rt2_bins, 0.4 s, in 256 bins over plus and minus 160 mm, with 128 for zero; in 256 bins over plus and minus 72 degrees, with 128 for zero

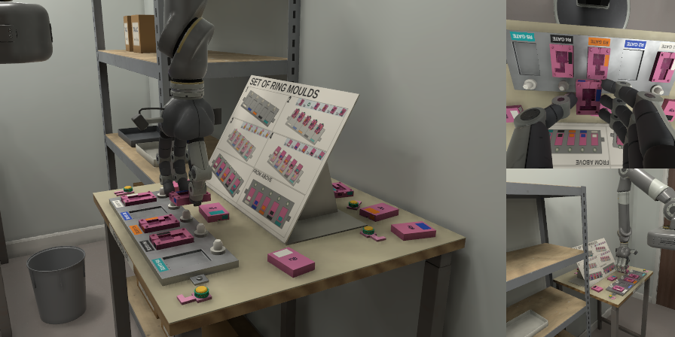R 382 -15 86, -1 3 -100, -1 100 3, 40, tips 0 -36 175, 30 27 178, 0 27 178, -30 27 178. Base. Camera 95 -827 376, 45 85 -28, 89 -46 0

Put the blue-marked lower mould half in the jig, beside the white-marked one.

0 100 181 119 128 129 128 213 128 128 128 128 128 128 128 128 128 128 128 128 128 128 128
